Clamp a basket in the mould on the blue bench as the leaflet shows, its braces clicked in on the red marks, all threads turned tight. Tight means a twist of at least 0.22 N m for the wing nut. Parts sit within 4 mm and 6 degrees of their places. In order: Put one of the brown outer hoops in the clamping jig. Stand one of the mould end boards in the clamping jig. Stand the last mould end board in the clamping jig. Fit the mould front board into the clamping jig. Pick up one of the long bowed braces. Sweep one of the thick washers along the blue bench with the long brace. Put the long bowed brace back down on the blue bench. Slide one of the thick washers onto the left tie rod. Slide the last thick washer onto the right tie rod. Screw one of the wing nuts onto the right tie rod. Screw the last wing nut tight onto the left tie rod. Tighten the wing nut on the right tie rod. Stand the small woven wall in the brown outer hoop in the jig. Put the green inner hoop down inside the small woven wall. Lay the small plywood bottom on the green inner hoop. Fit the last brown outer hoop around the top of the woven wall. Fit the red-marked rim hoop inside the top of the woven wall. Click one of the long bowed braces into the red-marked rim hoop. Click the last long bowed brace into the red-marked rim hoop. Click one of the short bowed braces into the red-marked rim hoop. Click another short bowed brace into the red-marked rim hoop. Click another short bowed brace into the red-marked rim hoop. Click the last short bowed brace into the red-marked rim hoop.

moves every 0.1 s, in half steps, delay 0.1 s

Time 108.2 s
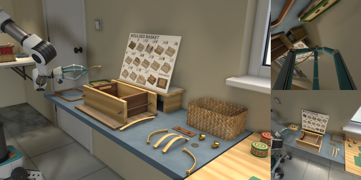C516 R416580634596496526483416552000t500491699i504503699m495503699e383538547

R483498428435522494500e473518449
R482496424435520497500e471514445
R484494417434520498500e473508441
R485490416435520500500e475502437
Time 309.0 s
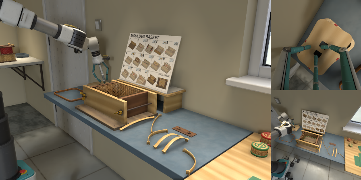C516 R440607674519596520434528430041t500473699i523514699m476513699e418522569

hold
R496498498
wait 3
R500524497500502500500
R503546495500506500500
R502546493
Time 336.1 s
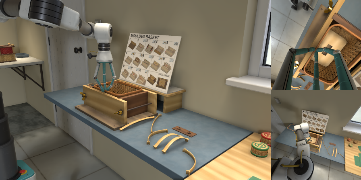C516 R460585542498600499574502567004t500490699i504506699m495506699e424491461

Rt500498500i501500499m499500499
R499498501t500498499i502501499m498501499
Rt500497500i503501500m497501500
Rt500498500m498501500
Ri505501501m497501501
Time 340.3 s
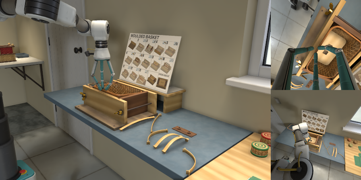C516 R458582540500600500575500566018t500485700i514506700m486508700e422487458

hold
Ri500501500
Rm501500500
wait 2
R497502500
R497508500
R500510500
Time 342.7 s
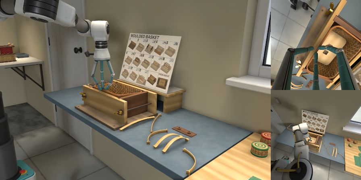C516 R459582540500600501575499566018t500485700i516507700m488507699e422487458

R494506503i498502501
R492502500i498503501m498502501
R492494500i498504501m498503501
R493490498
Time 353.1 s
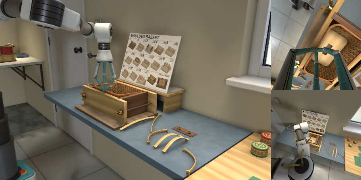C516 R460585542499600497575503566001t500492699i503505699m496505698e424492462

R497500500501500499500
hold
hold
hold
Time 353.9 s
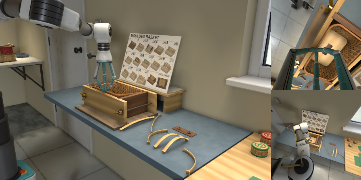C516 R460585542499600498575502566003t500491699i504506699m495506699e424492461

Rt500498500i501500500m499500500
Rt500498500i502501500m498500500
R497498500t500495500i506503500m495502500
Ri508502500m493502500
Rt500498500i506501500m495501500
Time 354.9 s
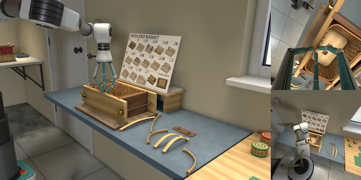C516 R460585542500600498575502566017t500485699i513508699m487508699e424492461

R497470503
R496474501
R497484500
hold
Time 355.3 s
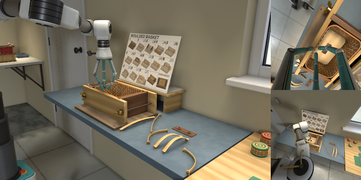C516 R460582542500600498575502566017t500485699i514508699m487508699e424490461

hold
hold
R493478528500486500500t500496500i503502500m497501500
R488460559500470500500t500491500i507504500m492504500e521526532
R482454597501448501500t500486500i512507500m488507500
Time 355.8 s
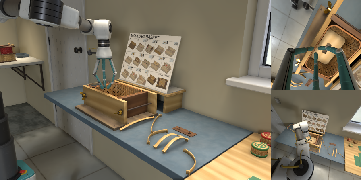C516 R460581543500600498574502568019t500484699i514508699m487508699e424491461

R476460618501434501500t500484500i514508500m485508500
R470474629500420503500t500483500i515509500m485509500
R467482634500412500500t500483500i515509500m484509500
R461494634500402500500t500483500i516509500m485509500
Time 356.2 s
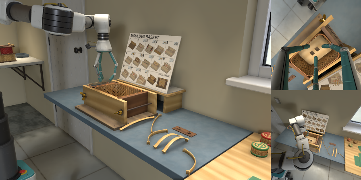C516 R458575558499600499551502586051t500467699i527516699m473516699e430500474

R458502634501396501500t500483500i516509500m484509500
R459510631501390501500t500483500i516509500m485509500
R461516631501388501500t500483500i515509500m485509500e516536617
R464520631503388500500t500483500i515509500m485509500e510528617
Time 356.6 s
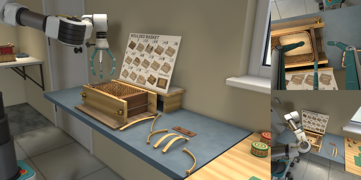C516 R451574583499600498487502599102t500442700i550529700m451529699e436511495

R466522633503388500500t500486500i513507500m487507500e505524619
R468524633503388500500e499520619
R470524631503390500500
R473528632501394499500
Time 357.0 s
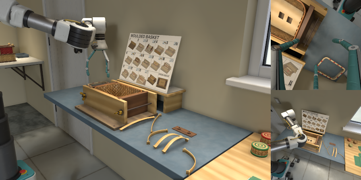C516 R446578606499600499429500570140t500423700i566538700m434538700e437515516

R474532630501398499500
R473540629501404499500
R473546626503410500500
R472554622503416500500
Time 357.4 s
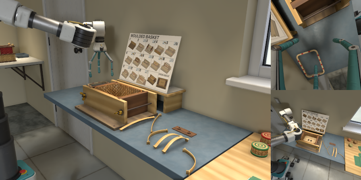C516 R442584629499600498401500517142t500423700i567538700m433538699e434517538

R474560617504422499500
R474568615503428497500
R474568606503436497500
R480548574503458497500
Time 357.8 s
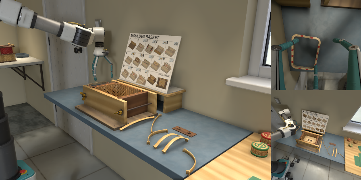C516 R438595650499600499405499469142t500423700i567538700m433538699e426518559

R488524538501478499500
hold
hold
hold
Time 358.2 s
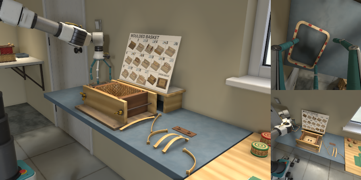C516 R435601659500600499412499452142t500423700i567538700m433538699e420519569

hold
R488526532501486499500
R481552563501476499500
R480550561500476500500
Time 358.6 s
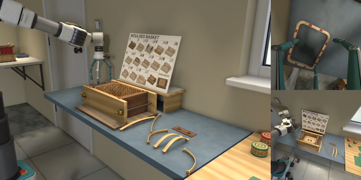C516 R435602660500600500413500450142t500423700i567538700m433538699e419519570

R485526537
hold
hold
hold
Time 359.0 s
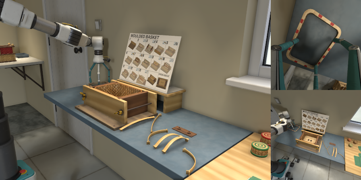C516 R433609668499600499419499442142t500423700i567538700m433538699e410520580

hold
hold
R497526497
R499550496501500499500
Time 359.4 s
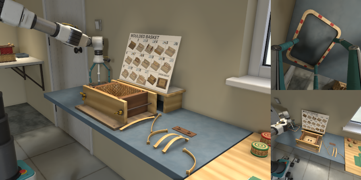C516 R433609668500600500419500442142t500423700i567538700m433538699e411520579

R497550497
R499526499
hold
hold
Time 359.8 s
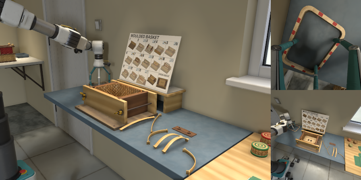C516 R433616667500600500419500442142t500423700i567538700m433538699e408523580

hold
Rt500494500i505503500m495503500
Rt500488500i510506500m490506500
Rt500488500i510506500m489506500
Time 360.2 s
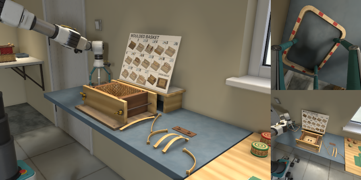C516 R433617668500600500419500442149t500419700i570540700m430540700e408523580

hold
Rt500492498i504505499m495505499
Rt500491498i504505499m496506499
Rt500490497i504506498m496507498
Rt500489497i505507498
Rt500488496i505508497m495508497
Rt500487496i505509497m495509497
Rt500486495m494510497
Rt500484495i506510497
R497494497500502500500t500483495i506511497m494511497
R498468491500506500500t500482494i507512496m494512496
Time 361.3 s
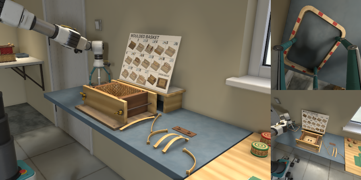C516 R433616668500600501419500442160t500415701i577541701m423541701e408523580

R498438483500512500500t500481494m493513496e540478470
R500410457500526500500t500480493i507513496
R500402431499542501500t500478492i508514495m492514495
R498402408499556501500t500477492i508515495m492515495
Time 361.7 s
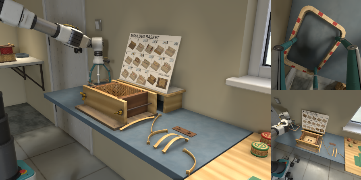C516 R433608665500600501415501447160t500415701i577541701m423541701e414521575

R497404398500562503500t500476492m492516495
R495410392500566503500t500475491i509516494
R492416389498570504500t500474490i509517494m491517494
R491424385497574503500i509518494m491518494
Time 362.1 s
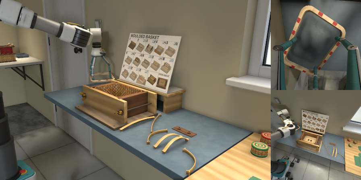C516 R433593649500600501402500479160t500415701i577541700m423541700e427519556

R491432379497578503500t500473491i510518494m490519494e539490390
R493440375497582503500t500473491i510519494
R496446372496588504500i511520493m490520493
R502452370497594505500m489520493
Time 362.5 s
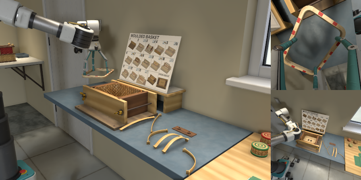C516 R433581629500600501403499524160t500416701i577542700m423542701e434518536

R510460370496600504500i511521492m489521492
R524468371496606504500
R537474376496610504500i512522492m488522492
R552480384496612504500
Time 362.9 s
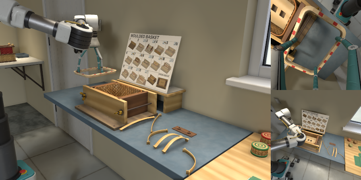C516 R434574606498600501432498573160t500417702i577543700m423543700e437516515

R567484392494612503500i513522492m487522492
R581490401494612503500
R592496407494610503500i513522492m488521492e490466420
R601502415494610503500m491520492e491468436
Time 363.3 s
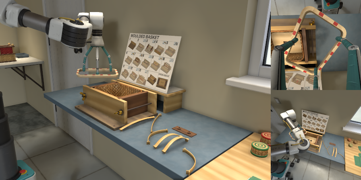C516 R445571587496600500491499600163t500419702i578544700m420546700e436512497

R599506422494602503500
R572504446496572501500i512522491m492519492
R537502472497538500500m493519493
Ri512523491
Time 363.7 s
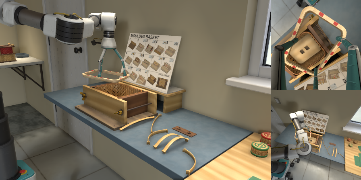C516 R462572574494600500549503587163t500419702i578544700m419546699e435507488

Rm494519494
hold
hold
Rm495518494
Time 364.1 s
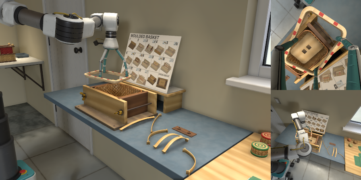C516 R463573573494600500554503584163t500419702i579544700m419546699e434507487

R502498496499504499500i512524490
R531506475497530500500m496518495
R565520450497556500500
R581538425497554500500m497517495
R574552418i512524491m497517496
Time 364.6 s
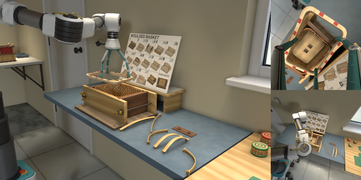C516 R468574570494600499565504576163t500419702i579544699m419547698e434507486

R547540439
R522520467i511525490m498517496
Rm498516496
Rm499516496
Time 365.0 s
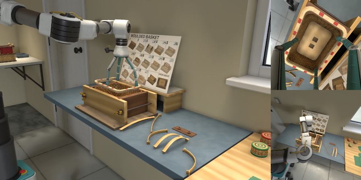C516 R478581559494600499575505566163t500419702i579544699m419547699e432506481

Ri511525491
R496498501500500500500m500515497
R494504500499500501500i511526491
R493518501496502501500
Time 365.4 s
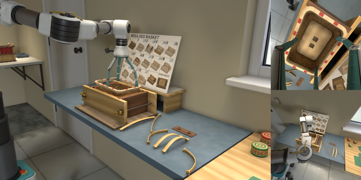C516 R478581558494600499575505566163t500419702i579544699m419547699e432506481

R492522500494502503500m501515497
Rm501514497
R500504500m502514497
R511498498m502514498
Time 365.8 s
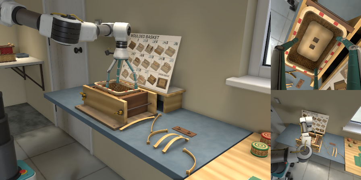C516 R478585558493600497575507565163t500420702i579544699m420547699e433508483

R514498498i511527491m502513498
R510498499499500499500m503513498
R501500499m503513498
R494502500499500496500
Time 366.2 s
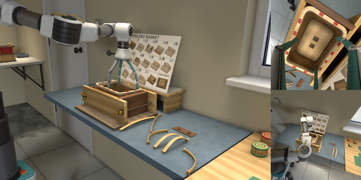C516 R480585558493600497575508565163t500419702i579544700m420547699e433508484

R493506501499500493500m504512499
R492506500500500492500
R493506501500500492500i510528490
R494504500502500493500m505511499
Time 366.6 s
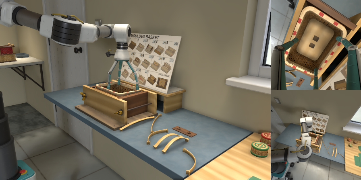C516 R480586558495600496576506565163t500419702i579544700m420547699e433509483

R494504500502500496500
R492506500i510528489m506511499
hold
R493502501m507510499
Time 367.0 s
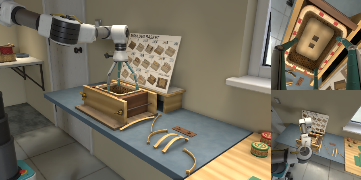C516 R479588558499600497576503565163t500419702i579545700m419547699e432508482

hold
Ri510529490m507510500
Rm506510500
Rm503511499
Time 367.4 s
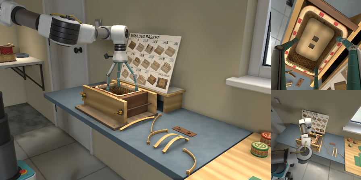C516 R479588558499600497576503565159t500419702i577545700m424546700e432508481

Ri512528489m502511499
R497500500
R497502500m501510498
Ri513528489
Rm500510498
R497502500
Rm499510498
Ri514528489
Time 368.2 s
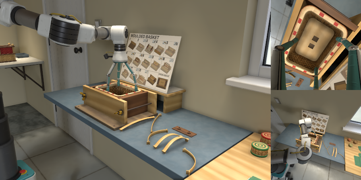C516 R479588558499600498576502565160t500419702i577545700m424545700e432508481

hold
Rt500491496i499505498m504499500
R497502500t500500497i492496500m508495500
Rt500513501i474485505m526484505
R497498500500502500500t500541501i444466501m554467500
Rt500560495i427456487m572457486
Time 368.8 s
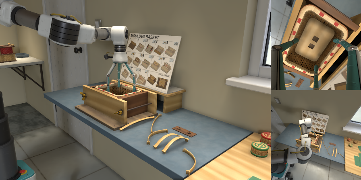C516 R479589558499600497576503565128t500427702i560536703m441535703e432509481

Rt500485497i519510496m480511496
hold
hold
hold
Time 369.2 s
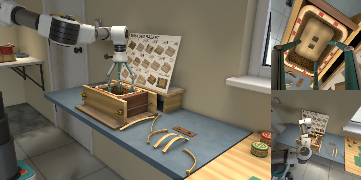C516 R479589558499600498576502565129t500425700i560535702m440535701e432509481

hold
R500464500501510501500t500503500i498499500m502499500
R504434499503524503500t500508500i493496500m507496500
R514418498505550503500t500511500i491495500m510495500
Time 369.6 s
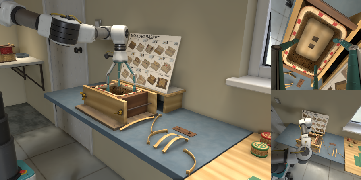C516 R479586558498600498578502563141t500423700i567538700m433538700e432508481

R519432497507568507500t500511500i491495500m509495500
R517456498505558506500t500511500i490495500m510494500
R508478500504534504500t500511500i490494500m510494500
Rt500511500i490494500m510494500
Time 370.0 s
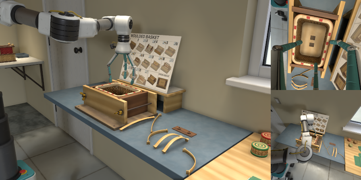C516 R482576558495600503594504534111t500438700i554532700m446531700e432505481

Rt500511500i490494500m510494500
Rt500512500i490494500m510494500
Rt500512500i490494500m510494500
Rt500512500i490494500m510494500
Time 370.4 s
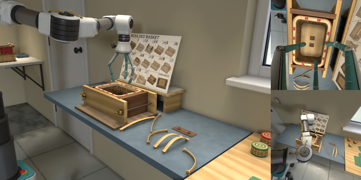C516 R482576559495600503595504531086t500451700i543525700m457525700e432505481

Rt500512500i489494500m511494500 B497495500
Rt500512500i489494500m511494500 B490486500
Rt500513500i489494500m511494500 B482473500
Rt500512500i489493500m511494500 B475462500
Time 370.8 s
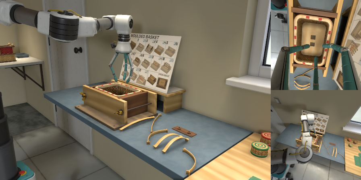C516 R482575556495600503595504532051t500469700i528517700m472516700e433505478

Rt500504499i495497499m505497499 B470454500
Rt500519494i476486492m524486492 B466450500
Rt500502500i497498500m503498500 B465449500
Rt500512497i485491495m515491495 B467452500
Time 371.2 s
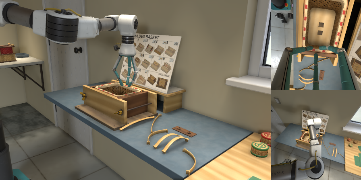C516 R489576531495600503595504532012t500486696i510506696m490506696e438505456

Rt500492503i509505504m490506504 B471457499
Ri507504502m493504502 B476466499
B483476500
B491488500
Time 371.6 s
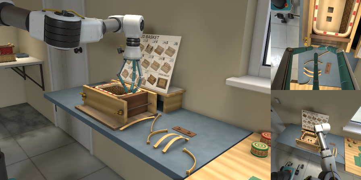C516 R494576511494600504595504531021t500482699i514508699m486508699e444505434

hold
R493494507
hold
hold
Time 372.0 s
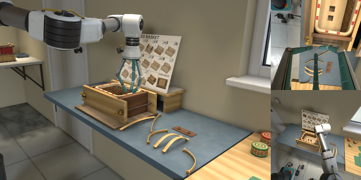C516 R493576509495600503595504532027t500480699i518510699m483510699e444505431

hold
hold
hold
hold
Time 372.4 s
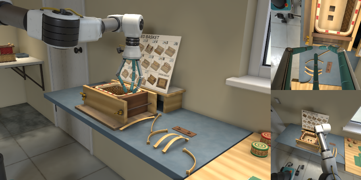C516 R494576509495600503595504531027t500480699i518510699m483510699e444505431

hold
hold
R533514519501532504500
R568536533504564510500
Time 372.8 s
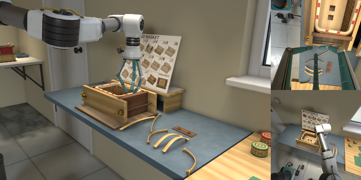C516 R494576508495600503595504531027t500480699i518510699m483510699e444505431

R590564529506588516500
R589584509505596517500
R562598482503602519500
R528606472502604520500
